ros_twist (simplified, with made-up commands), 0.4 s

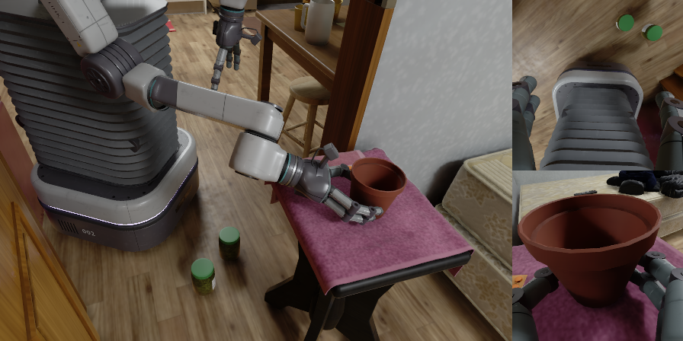R 806 -304 563, 94 17 -31, 18 -98 0, 66, tips 0 -44 145, 12 40 147, -12 37 147. L 404 13 613, -13 0 -99, 0 -100 0, 126, tips 0 75 145, 12 -74 147, -12 -74 147. Camera 705 -813 1012, -18 74 -64, 96 27 5

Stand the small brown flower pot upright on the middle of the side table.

right_twist: {linear: {x: -0.001, y: 0.000, z: -0.013}, angular: {x: 0.00, y: 0.00, z: 0.00}}
right_gripper: {position: 0.051}
right_thumb: {thumb_x: 0.000, thumb_y: 0.000, thumb_z: 0.000}
right_index: {index_x: 0.000, index_y: 0.000, index_z: 0.000}
right_middle: {middle_x: 0.000, middle_y: 0.000, middle_z: 0.000}
left_twist: {linear: {x: 0.000, y: 0.001, z: 0.000}, angular: {x: 0.00, y: 0.00, z: 0.00}}
left_gripper: {position: 0.126}
left_thumb: {thumb_x: 0.000, thumb_y: 0.000, thumb_z: 0.000}
left_index: {index_x: 0.000, index_y: 0.000, index_z: 0.000}
left_middle: {middle_x: 0.000, middle_y: 0.000, middle_z: 0.000}
